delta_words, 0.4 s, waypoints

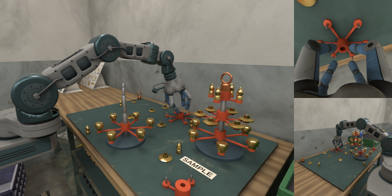R 169 265 782, 34 94 6, 55 -25 80, 50, tips 0 -35 157, 35 0 158, 0 35 157, -34 0 158. Base. Camera 339, 0 26 96, 100 1 0

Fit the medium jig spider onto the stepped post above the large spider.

R left 1 down 28 near 1 tipaway 0 close 8t500504500i495500500m500496500r505500500 B500500500
